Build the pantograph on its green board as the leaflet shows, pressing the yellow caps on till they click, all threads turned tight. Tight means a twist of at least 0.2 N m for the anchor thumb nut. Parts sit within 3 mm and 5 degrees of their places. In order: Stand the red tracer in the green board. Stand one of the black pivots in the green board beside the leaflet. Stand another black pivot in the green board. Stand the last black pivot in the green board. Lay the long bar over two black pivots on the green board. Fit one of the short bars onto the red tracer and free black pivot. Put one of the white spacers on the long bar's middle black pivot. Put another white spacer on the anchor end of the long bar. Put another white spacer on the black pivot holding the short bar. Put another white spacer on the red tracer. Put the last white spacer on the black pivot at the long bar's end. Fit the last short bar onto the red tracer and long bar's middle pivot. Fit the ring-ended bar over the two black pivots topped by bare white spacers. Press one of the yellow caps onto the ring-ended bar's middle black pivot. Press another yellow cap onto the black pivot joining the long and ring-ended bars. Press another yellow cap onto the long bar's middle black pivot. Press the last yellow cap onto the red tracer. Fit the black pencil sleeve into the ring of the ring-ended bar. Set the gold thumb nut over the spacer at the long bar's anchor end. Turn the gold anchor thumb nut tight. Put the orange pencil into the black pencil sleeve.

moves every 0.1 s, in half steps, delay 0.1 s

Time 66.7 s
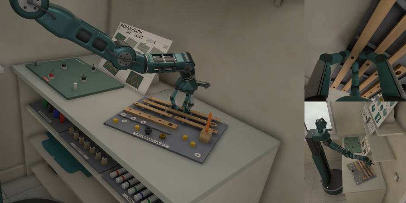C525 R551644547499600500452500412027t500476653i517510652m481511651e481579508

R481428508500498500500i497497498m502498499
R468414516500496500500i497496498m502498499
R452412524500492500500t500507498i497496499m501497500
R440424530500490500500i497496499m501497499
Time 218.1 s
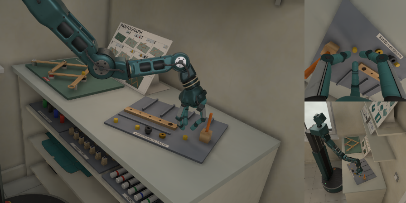C525 R549634491500600500407500536026t500479652i519511652m482511652e467583490

hold
R500500500500502500500
R500500500
hold
R500504500
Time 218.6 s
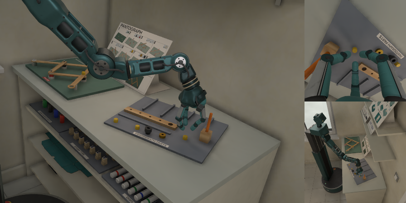C525 R549634491500600500407500537026t500479652i519511652m482511652e467583490

R502518501
R502532501
R502538501
R500534500
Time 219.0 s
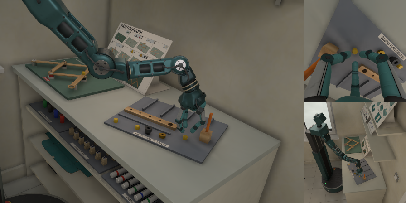C525 R549638491500600500407500537026t500479652i519511652m482511652e467583490

R500530500
R500524500
R500514500
hold
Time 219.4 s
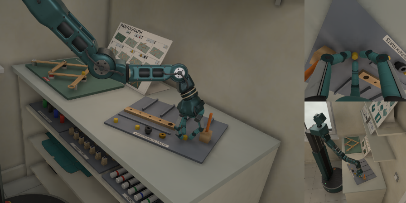C525 R549645491500600500407500537026t500479652i519511652m482511652e467582490

hold
Rt500503500i498499500m502499500
Rt500505500i497498500m503498500
Rt500505500i496498500m504498500
Rt500505500i496498500m504498500
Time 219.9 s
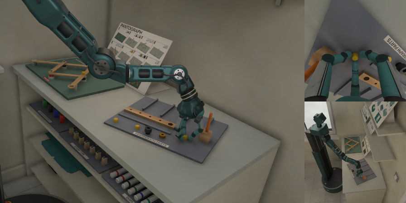C525 R549645491500600500407500537021t500482652i517510652m484509652e467582490

Rt500505500i496498500m504498500
Rt500505500i496498500m504498500
Rt500502499i498499499m502499499
Rt500505497i493496496m508496496
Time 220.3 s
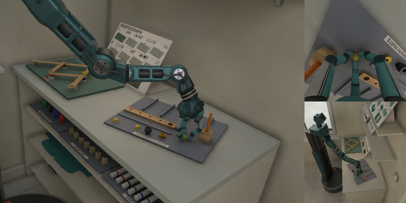C525 R549645491500600500407500537015t500486653i514508653m486508653e467582490

Rt500509494i488493492m513493492
Rt500510494i487493492m513492492
Rt500510495i488493493
hold
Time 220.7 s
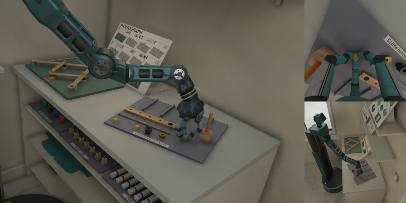C525 R549645491500600500407500537012t500487652i513507651m487507652e467583490

hold
R495478504
R491454508
R483434520
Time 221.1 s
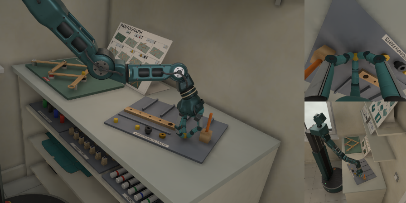C525 R548642492500600500407500537012t500487652i513507651m487507652e467583491

R476422532500498500500
R474420548
R478426563499498502500
R485436576499496502500
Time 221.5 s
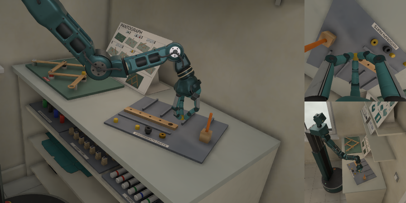C525 R543626500501600500407501536012t500487652i513507651m487507652e464585494

R494452585500496500500
R498480589502496501500
R502504581502494501500
R502520557
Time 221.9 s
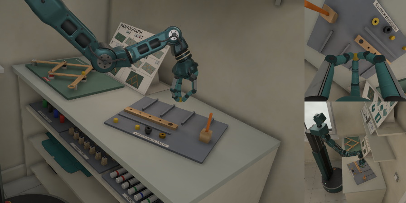C525 R542618520500600500405500532012t500487652i513507651m487507652e466580505

R502528531500498500500
R500518513
R500506503
hold
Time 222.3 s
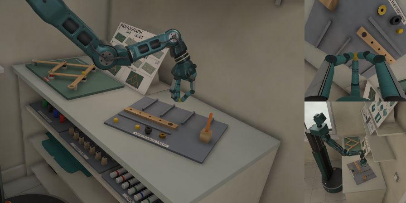C525 R542622524500600500405500531012t500487652i513507651m487507652e466580507

hold
B499500500
B491500500
B477500500
B462500500
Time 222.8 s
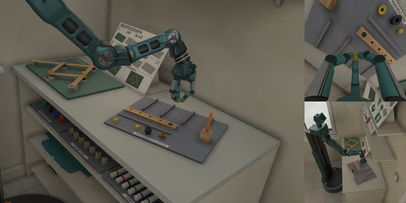C525 R541623524500600500405500531012t500487652i513507651m487507652e464580506

B451500500
B447500500
B450500500
B459500500
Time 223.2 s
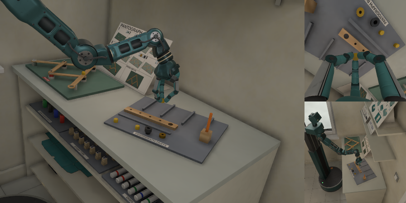C525 R522622518500600500405500531012t500487652i513507651m487507652e446580501

B472500500
B488500501
B499500506
B502500516
